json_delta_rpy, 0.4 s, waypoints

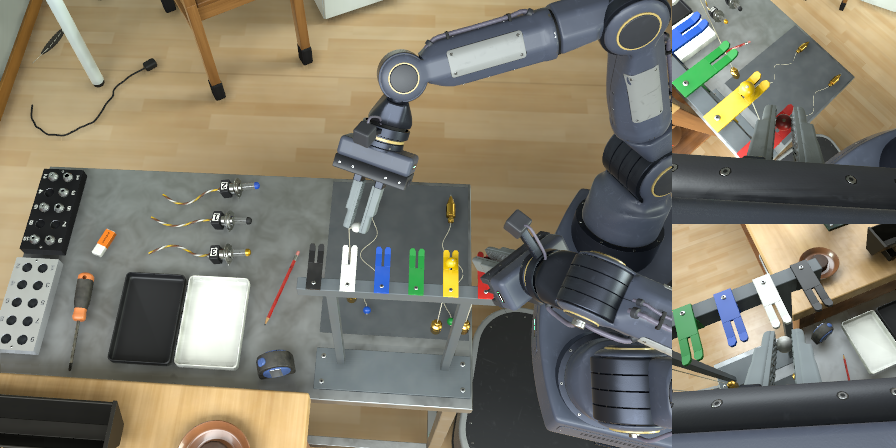R 499 78 422, 13 73 -67, 99 -17 0, 14. L 303 96 421, 50 -41 -76, -63 -78 0, 14. Camera 370 551 1370, 15 -43 -89, -97 -24 -5

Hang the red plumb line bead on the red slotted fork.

{"right": {"position": {"x": -0.1, "y": -0.1, "z": 0.3}, "grip": 0.00}, "left": {"position": {"x": 0.8, "y": -6.7, "z": 0.4}, "grip": 0.00}}
